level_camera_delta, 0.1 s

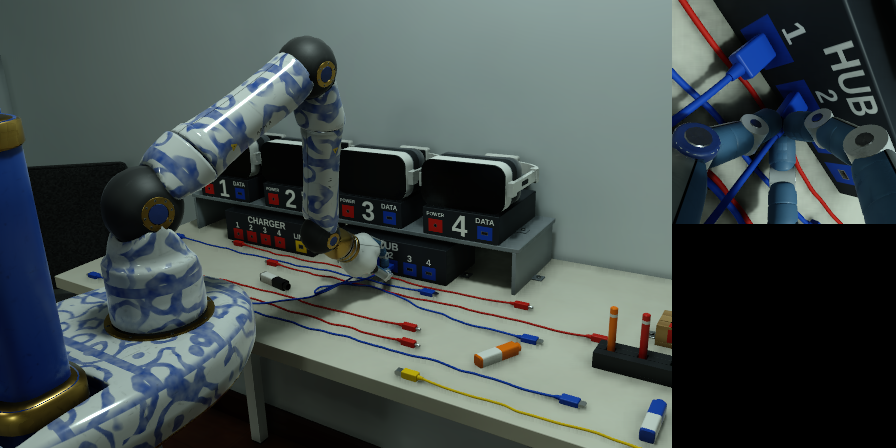R 65 580 1369, 48 58 66, 87 -42 -27, 3, tips 0 -11 147, 7 4 146, -10 4 147. Base. Camera 612, -2 33 94, 100 6 0

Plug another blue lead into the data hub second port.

R500500500500500500497t500499498i501500498m501500497 B500500500
